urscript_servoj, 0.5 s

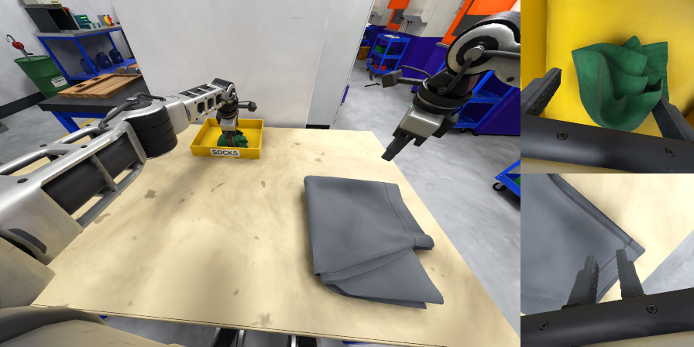R joints 105 47 -95 97 -87 87 -10, 496 -217 181, 18 2 -98, 85 -50 15, 23. L joints 83 12 -87 22 -101 64 -69, 701 243 42, 35 5 -93, -92 -13 -36, 105. Torso joints 352. Base. Head 11 45. Camera 120 16 428, 70 14 -70, 20 -98 0
servoj([1.8284, 0.8263, -1.6553, 1.6971, -1.5101, 1.5246, -0.1802]) # right
rq_move(202) # right
servoj([1.4439, 0.2099, -1.5207, 0.3901, -1.7654, 1.1217, -1.2114]) # left
rq_move(13) # left
set_torso([0.352])
set_base([0.000, 0.000, 0.0000])
set_head([0.2006, 0.7810])

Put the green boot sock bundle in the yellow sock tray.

servoj([1.4526, 0.2424, -1.5279, 0.4565, -1.7730, 1.1351, -1.1755]) # left
rq_move(6) # left
